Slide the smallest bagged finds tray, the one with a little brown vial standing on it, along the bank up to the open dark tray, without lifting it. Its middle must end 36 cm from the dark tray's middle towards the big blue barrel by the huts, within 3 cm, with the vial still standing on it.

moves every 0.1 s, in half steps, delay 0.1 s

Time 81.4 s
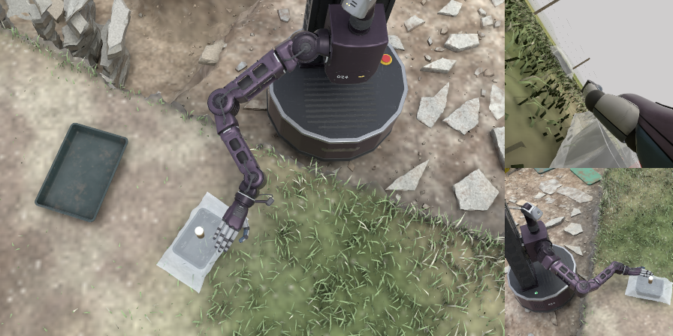C569 R491931360457578455480443420017t546576557i519601599m503611599r488613591l472596580e486902460

R464524585
R464522585m497493504
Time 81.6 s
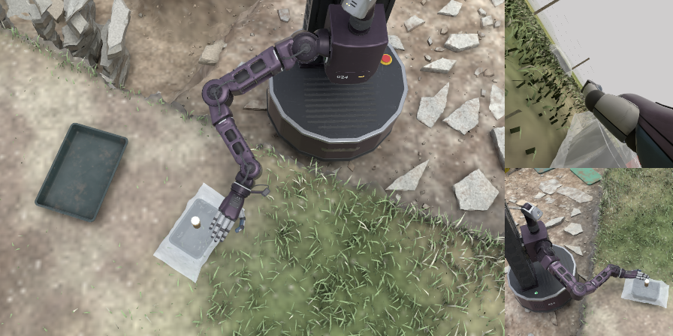C569 R488931368457578455481443420017t546576557i519601599m503610599r488613591l472596580e481899466

R465522583m497494504
R468522574m498494504
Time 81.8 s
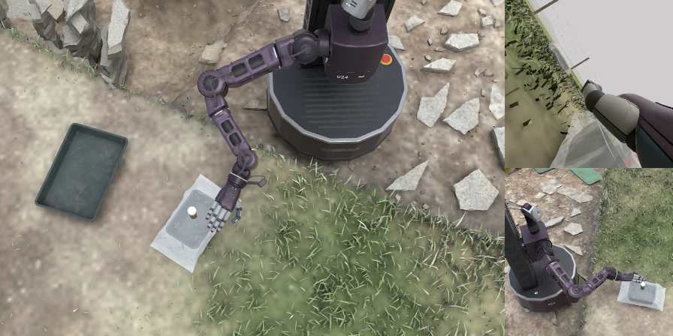C569 R485931375457578455480443420017t546576557i519601599m503611599r488613591l472596580e478895473

R475524562
R479524551
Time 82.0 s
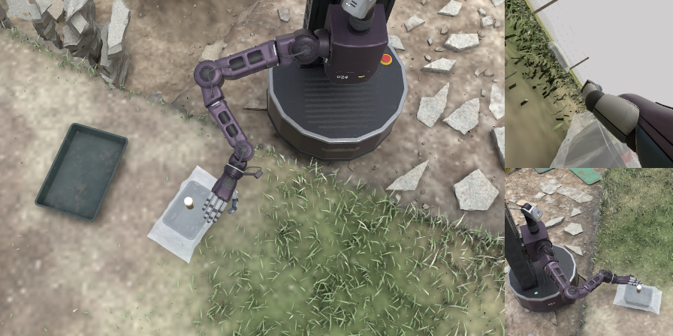C569 R482931382457578455480443420018t546576557i519601599m503611600r488613591l472596580e475891479

R485522538t499500500
R490522523m498493503
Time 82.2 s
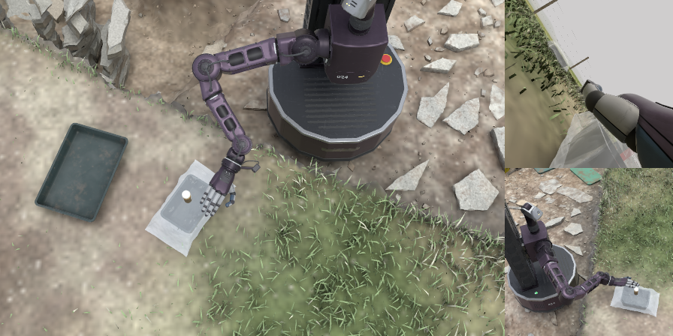C569 R481931387457578455481443420018t546576557i519601599m503611600r488613591l472596580e474888482

Rm498494502
Rt501500500m498496501
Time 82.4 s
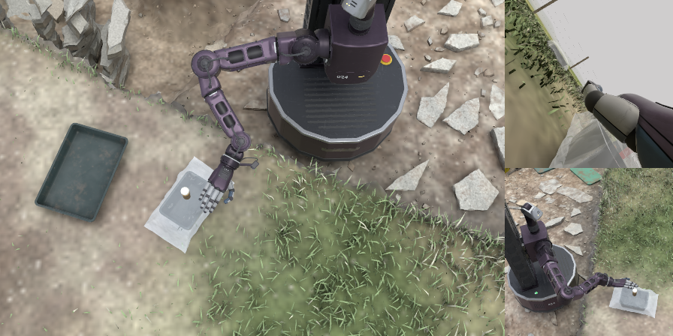C569 R480931389457578455480443420017t545576557i519601599m504611600r488613591l472596580e474886484

Rm497495501
Rm497495502
R499516504m497495503
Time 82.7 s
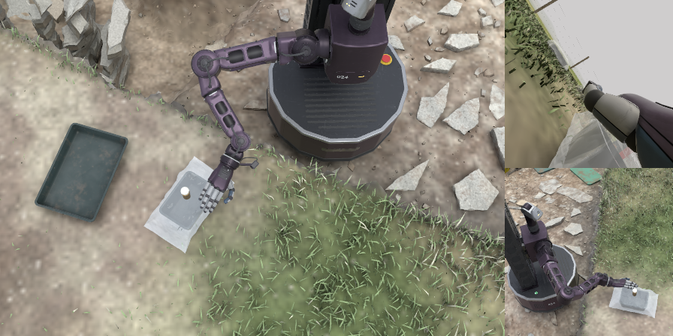C569 R480931389457578456480444420017t546576557i519601599m504611598r488613590l472596580e474886484

R504508499m497495504
R509492494m497495505
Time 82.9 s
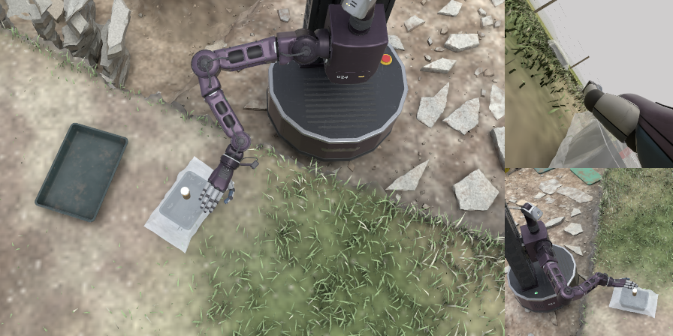C569 R480931389457579456480444420017t546576557i519601599m503610599r488613591l472596580e474886484

R512476490m497496504l501490507
R518458491499502494500m498499501
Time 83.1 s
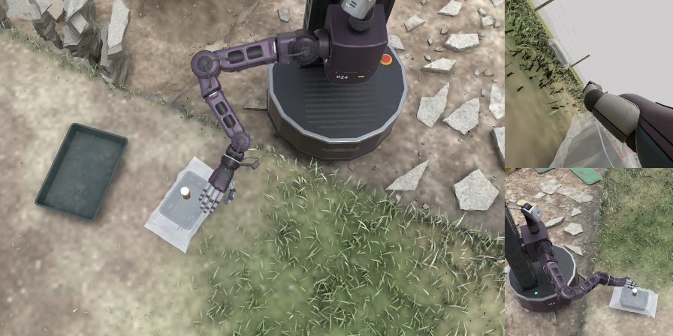C569 R481930388457580457479445419015t546576557i519601599m502607602r488608594l471592583e474886483

R525444494495498495500m500503498r501495502l500495503
R536430502484496497500m502504497
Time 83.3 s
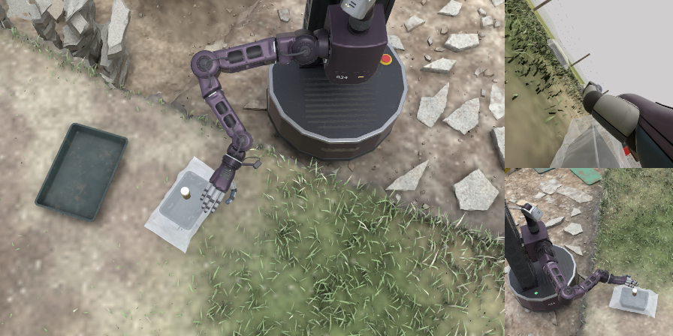C569 R482926387459580457478445420015t546576557i519601599m501607603r488603597l472586587e474886483

R549422513474492497500
R558418518468488496500m502502498
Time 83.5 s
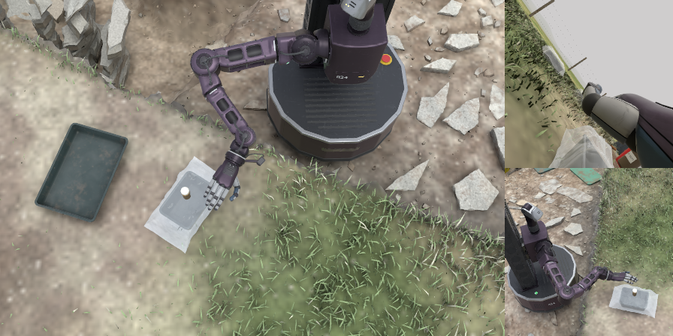C569 R486919387460578451479440423017t546576557i519601599m502610601r489601597l471585587e473885483

R560420519466486496500t499500501
R552432517470490497500
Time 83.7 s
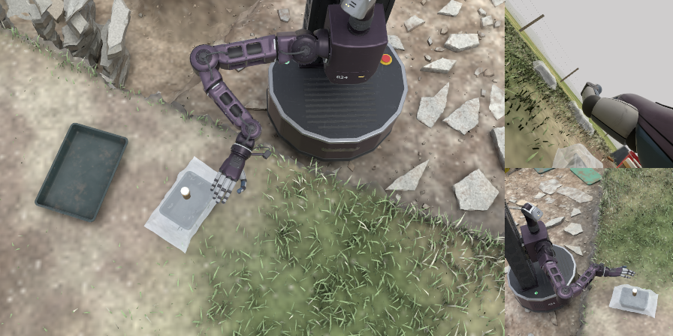C569 R492910389463572441481432429017t546576557i519601599m503611600r489601597l471585587e473882485

R538448513478492496500t499499502
R523468508488496498500
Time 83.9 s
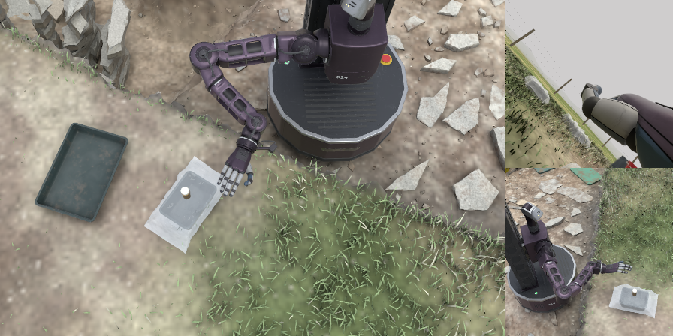C569 R497904390466566433483426435018t546576558i519601599m503611599r489601597l471585587e473881487

hold
hold
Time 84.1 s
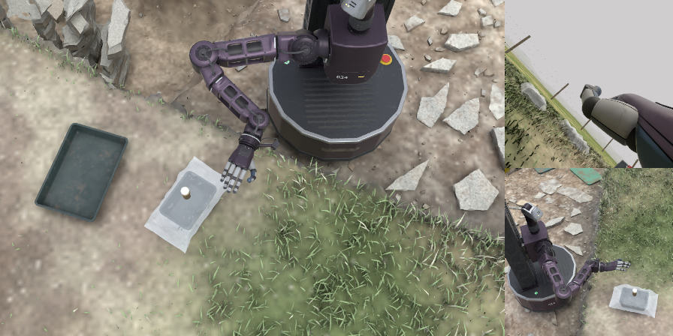C569 R499901391468564431483424437018t545575559i519601599m503611599r489601597l471585587e473880487

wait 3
R500500498
R500502498
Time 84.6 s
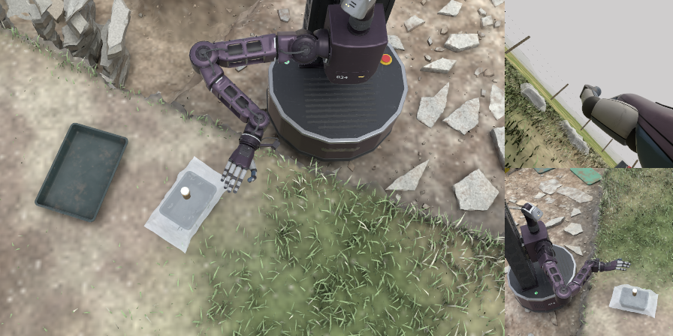C569 R499901391467564431483424437018t545575559i519601599m503611599r489601597l471585587e473880487

hold
hold
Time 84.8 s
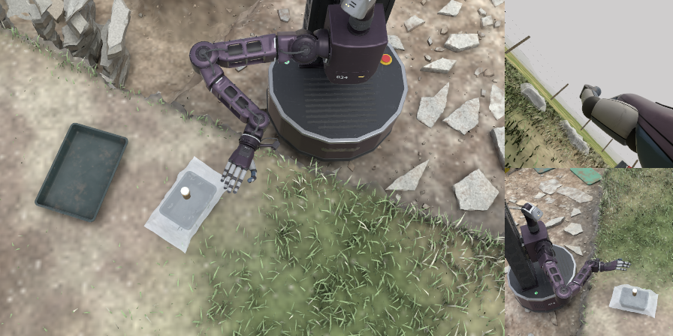C569 R499901390468564431483424437019t545575559i519601599m503611599r489601597l471585587e473881487

hold
hold
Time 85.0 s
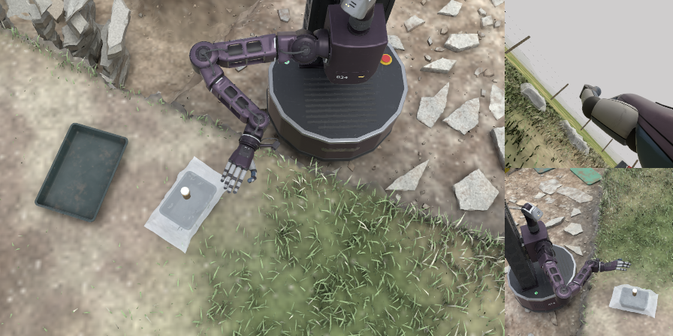C569 R499901390467564431483424437019t545575559i519601599m503611599r489601597l471585587e473881487

hold
hold
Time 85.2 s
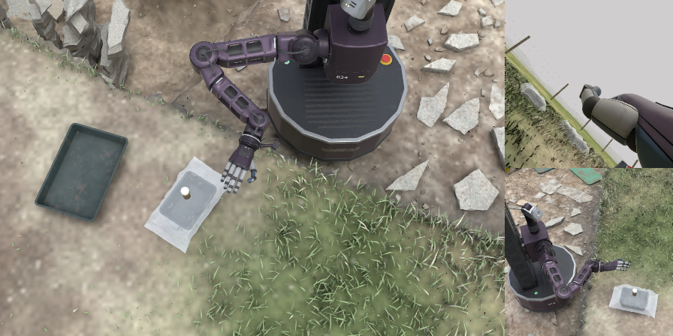C569 R499901390467564431483424437019t545575559i519601599m503611599r489601597l471585587e473881487

hold
hold
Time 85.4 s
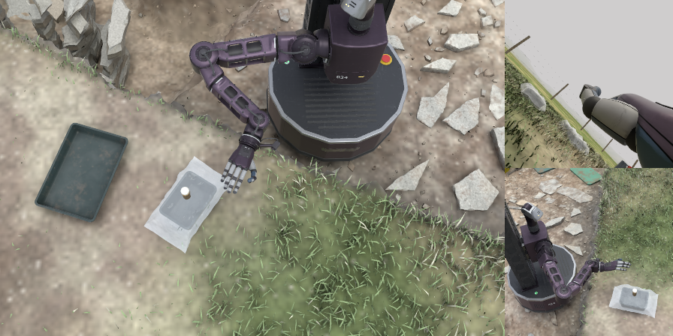C569 R499901390467564431483424437019t545575559i519601599m503611599r489601597l471585587e473881487

hold
hold
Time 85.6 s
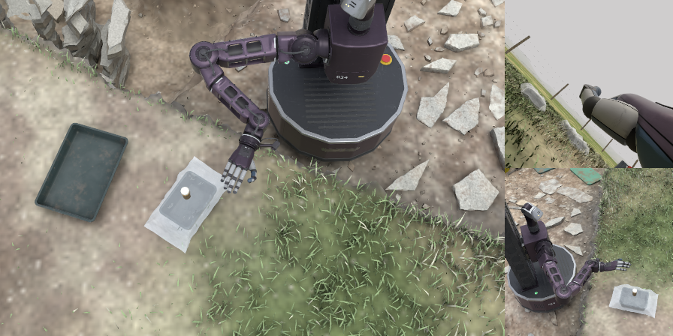C569 R499901390467564431483424437019t545575559i519601599m503611599r489601597l471585587e473881487

done
